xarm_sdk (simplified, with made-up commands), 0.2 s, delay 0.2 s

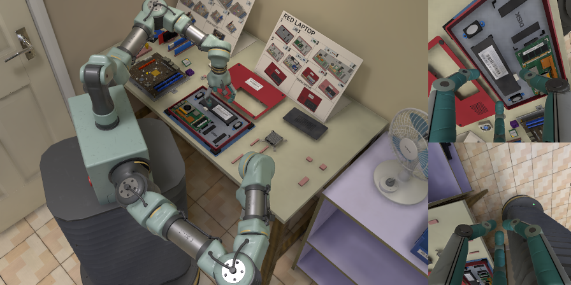R 346 -316 990, 0 0 -100, -92 39 0, 13, tips 0 -15 146, 13 7 146, -13 7 147. L 477 247 895, 0 0 -100, -93 -37 0, 79, tips 0 47 147, 41 -24 146, -41 -24 147. Base. Camera -3 -848 2136, 24 57 -79, 93 -37 1
right.set_servo_cartesian([346.3, -316.0, 989.7, -179.8, 0.0, -112.9])
right.set_gripper_position(81)
right.move_thumb(0.0, -15.1, 146.4)
right.move_index(12.7, 7.3, 146.5)
right.move_middle(-12.8, 7.0, 146.6)
left.set_servo_cartesian([476.5, 247.2, 894.8, -179.8, 0.0, -68.2])
left.set_gripper_position(473)
left.move_thumb(0.0, 47.4, 146.9)
left.move_index(41.4, -23.9, 146.5)
left.move_middle(-40.9, -23.8, 146.5)
base.move(0.0, 0.0, 0.0)

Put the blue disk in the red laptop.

right.set_servo_cartesian([345.6, -317.6, 989.5, -179.7, 0.1, -112.9])
right.set_gripper_position(82)
right.move_thumb(0.0, -15.2, 146.4)
right.move_index(12.9, 7.5, 146.6)
right.move_middle(-13.1, 7.2, 146.7)
left.set_servo_cartesian([475.8, 245.7, 895.2, -179.7, 0.2, -68.3])
left.set_gripper_position(472)
left.move_thumb(0.0, 47.6, 146.9)
left.move_index(41.5, -24.1, 146.4)
left.move_middle(-41.0, -24.0, 146.5)
base.move(23.5, 36.8, -0.2)
